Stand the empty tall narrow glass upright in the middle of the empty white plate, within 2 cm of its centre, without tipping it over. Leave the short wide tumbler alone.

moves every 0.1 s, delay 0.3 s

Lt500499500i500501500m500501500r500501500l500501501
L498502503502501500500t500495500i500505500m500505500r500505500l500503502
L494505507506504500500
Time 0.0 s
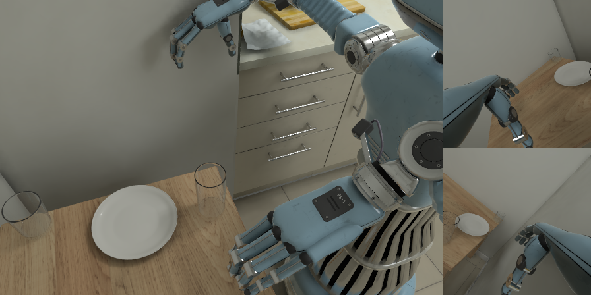C547 R490620431500600500406500467108t516523626i525655627m507655627r489656622l472656603e555611503 L520623307500600500594500533108t516477626i525345627m506345627r489344622l472344603e596612265

L489509511510506500500t500495500i500505500m500505500r500505500l500502502
L486511515513508500500i500502500m500501500l500501501
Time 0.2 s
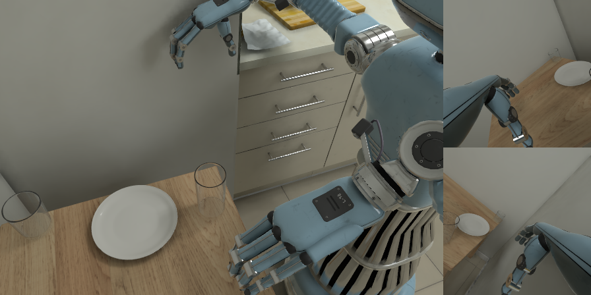C547 R490620431500600500406500467108t516523626i525655627m507655627r489656622l472656603e555611503 L520623307500600500594500533108t516476626i525345627m506345627r489345622l472345603e596612265

L484513517515510500500t500494501i500505501m500503500
L483514518516510500500t500498500i500502500m500501500
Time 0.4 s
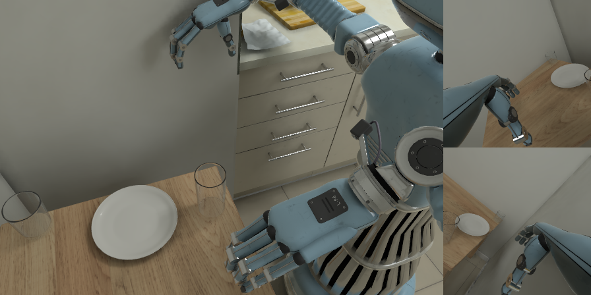C547 R490620431500600500406500467108t516523626i525655627m507655627r489656622l472656603e555611503 L518625309500600506596498530107t516473626i525350627m506349627r489349622l472347605e596614265

L482514518516510500500t500495501i500504501m500503501
L482515519516510500500t500502499i500498499m500500501
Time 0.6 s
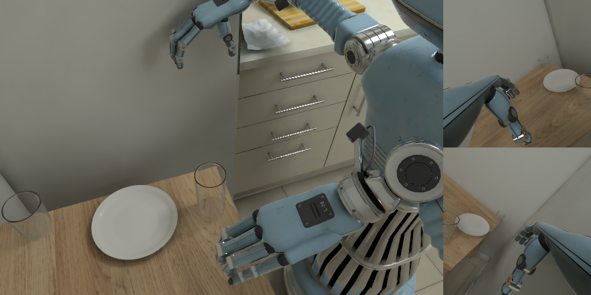C547 R490620431500600500406500467108t516523626i525655627m507655627r489656622l472656603e555611503 L515627314502599517597495522104t516471626i525351627m506350627r489350622l472348606e595618265

L482515519516509500500m500499500
L482515519517509501500m500499499
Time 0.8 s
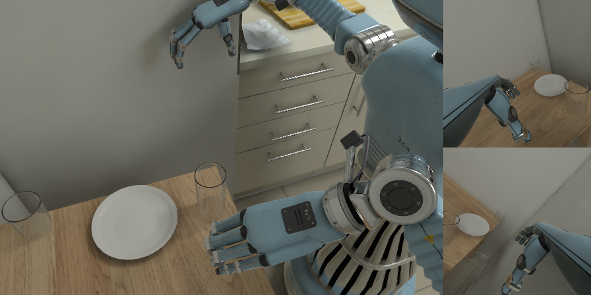C547 R490620431500600500406500467108t516523626i525655627m507655627r489656622l472656603e555611503 L511630318504596528599492514099t516468627i525354628m506352627r489350622l472348606e594623266

L482515519517510501500i500499500
L482516519516510500500
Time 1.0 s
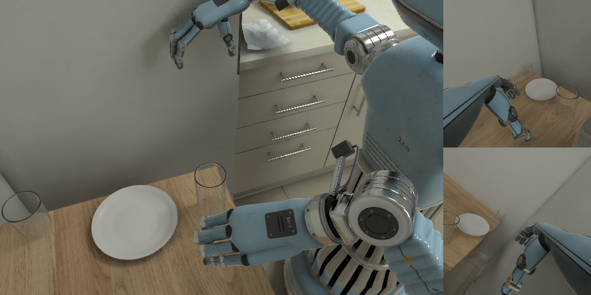C547 R490620431500600500406500467108t516523626i525655627m507655627r489656622l472656603e555611503 L507634323507592539599490505099t516468627i525353628m506352628r489350622l472348606e592629267

L482516519516509500500
L482516519516509500500
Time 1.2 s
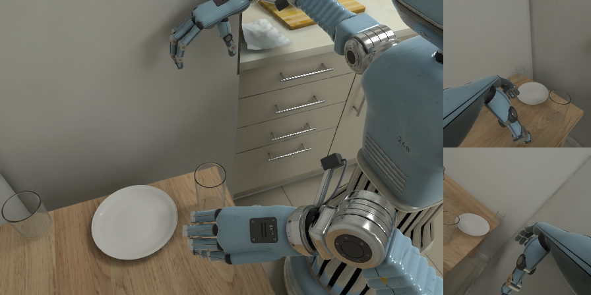C547 R490620431500600500406500467108t516523626i525655627m507655627r489656622l472656603e555611503 L503637328510586550599490496102t516470626i525352627m506351627r489350622l472348606e590635269

L482516520516509500500
L482516520516509500500
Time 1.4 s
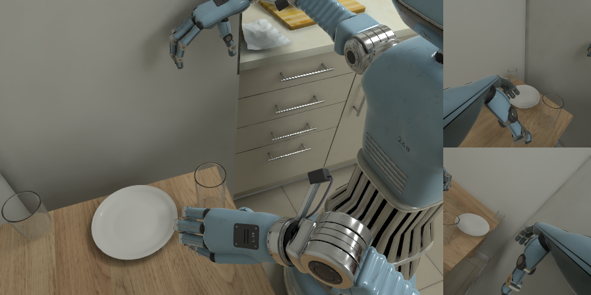C547 R490620431500600500406500467108t516523626i525655627m507655627r489656622l472656603e555611503 L499640332515579559599491487102t516470626i525352627m506352627r489350622l472348606e588641272

L483515519515509500500
L485513517513508501500
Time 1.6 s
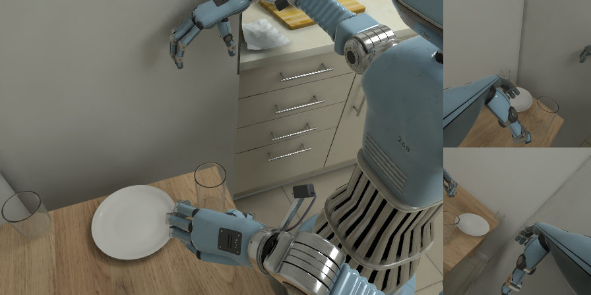C547 R490620431500600500406500467108t516523626i525655627m507655627r489656622l472656603e555611503 L495643337520571567597493479102t516470626i525352627m506352627r489350622l472348606e585647276

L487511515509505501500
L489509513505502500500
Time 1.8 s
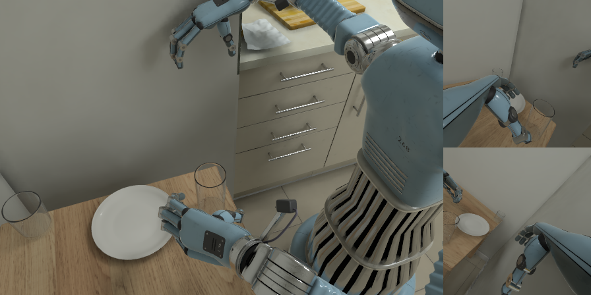C547 R490620431500600500406500467108t516523626i525655627m507655627r489656622l472656603e555611503 L492646342526562574596495471102t516470626i525352627m506352627r489350622l472348606e581652281

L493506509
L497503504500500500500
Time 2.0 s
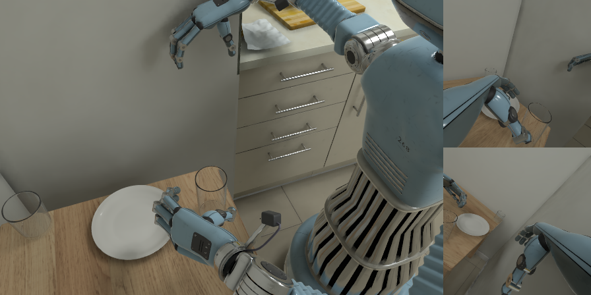C547 R490620431500600500406500467108t516523626i525655627m507655627r489656622l472656603e555611503 L488649345530555578594499465102t516470626i525352627m506352627r489350622l472348606e578656285

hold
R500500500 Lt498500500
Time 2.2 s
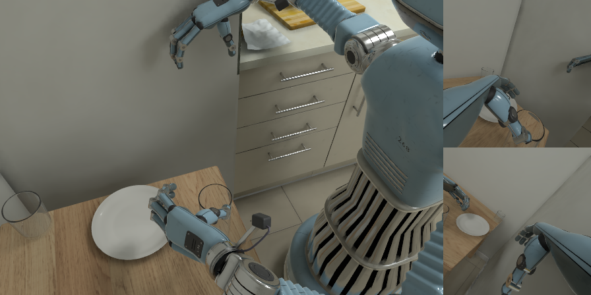C547 R490620431500600500406500467108t516523626i525655627m507655627r489656622l472656603e555611503 L486650348531553579593500463102t517470626i525352627m506352627r489350622l472348606e575658289

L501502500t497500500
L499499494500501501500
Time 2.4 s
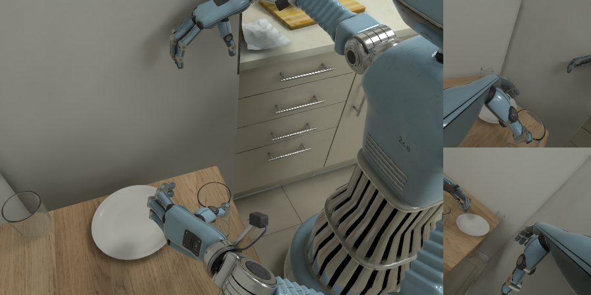C547 R490620430500600500406500467108t516523626i525655627m507655627r489656622l472656603e555611503 L486650348531553579593500463102t518471626i525352627m506352627r489350622l472348606e574658289

L495493484500504501500
L494493476500507501500t498499500
L497499473499510501500
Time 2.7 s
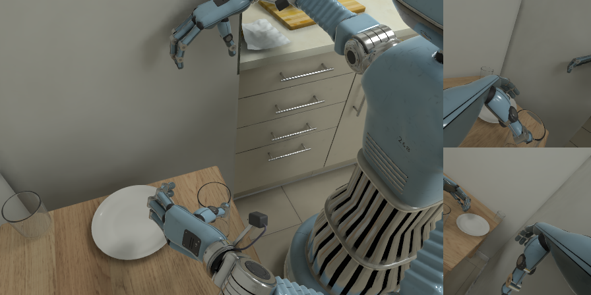C547 R490620430500600500406500467108t516523626i525655627m507655627r489656622l472656603e555611503 L486650348532553579593499463103t518471626i525352627m506352627r489350622l472348606e574657289

L502507481499509501500
L507511494500506500500
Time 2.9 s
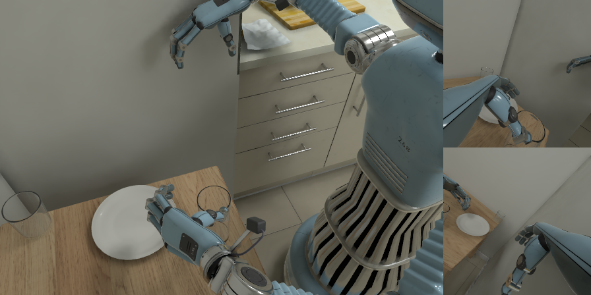C547 R490620431500600500406500467108t516523626i525655627m507655627r489656622l472656603e555611503 L485649345534553578592500460103t516471626i525352627m506352627r489350622l472348606e572655289

L507511502500503500500t501500500
hold
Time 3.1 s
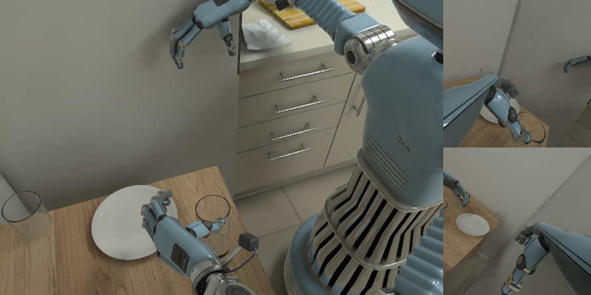C547 R490620431500600500406500467108t516523626i525655627m507655627r489656622l472656603e555611503 L484649339540553575588500453102t515470626i525352627m506352627r489350622l472348606e569652289

hold
L501500499t501500501
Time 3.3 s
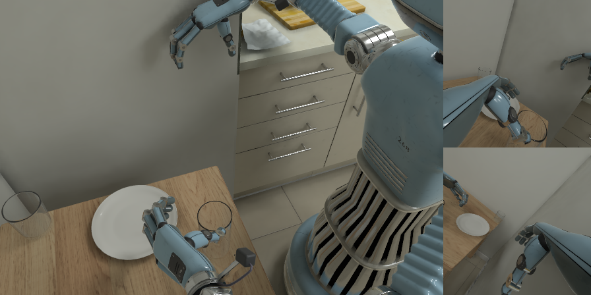C547 R490620431500600500406500467108t516523626i525655627m507655627r489656622l472656603e555611503 L486651337543553573586500449102t515470626i525352627m506352627r489350622l472348606e568651290

L504502491
L506504484
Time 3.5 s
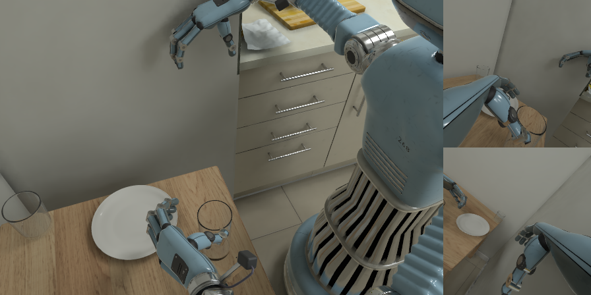C547 R490620430500600500406500467108t516523626i525655627m507655627r489656622l472656603e555611503 L487652338544553572585500448102t515470626i525352627m506352627r489350622l472348606e568652290

L507505482
L506505484
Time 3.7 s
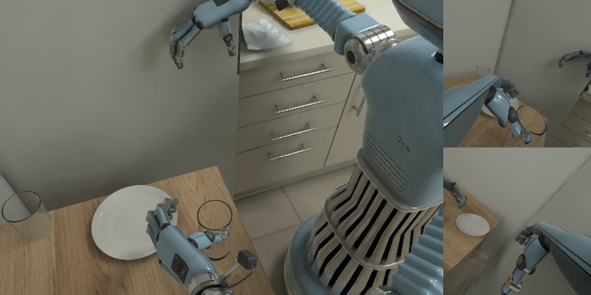C547 R490620431500600500406500467108t516523626i525655627m507655627r489656622l472656603e555611503 L487652338544553572585500448102t516471626i525352627m506352627r489350622l472348606e568652290

L503503491t500500499
hold
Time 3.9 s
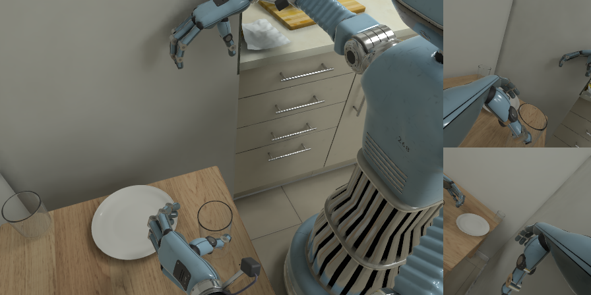C547 R490620431500600500406500467108t516523626i525655627m507655627r489656622l472656603e555611503 L488653334544553572586501448102t516471627i525352627m506352627r489350622l472348606e570652289

hold
hold
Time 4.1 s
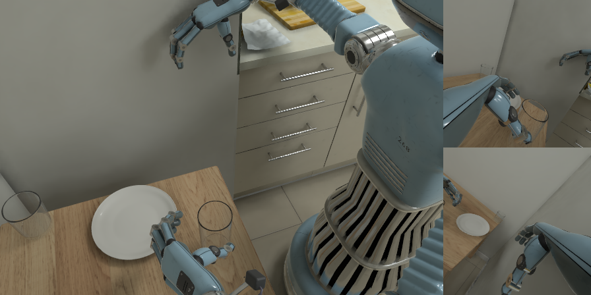C547 R490620430500600500406500467108t516523626i525655627m507655627r489656622l472656603e555611503 L489655331544553573586500448102t516471627i525352627m506352627r489350622l472348606e571652288

L506506508500500499500t500499502i500505500m500506500r500505500l500504500
L511512517500501499500t500496502l500505500
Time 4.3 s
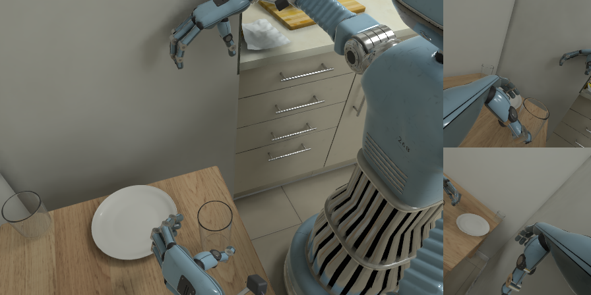C547 R490620430500600500406500467108t516523626i525655627m507655627r489656622l472656603e555611503 L489655330544553573586500448102t516470626i525352627m506352627r489350622l472348606e571652288

L512514519t500495500i500505500m500506500r500505500
L511513517t500494499i500505500m500506500r500505500l500504499
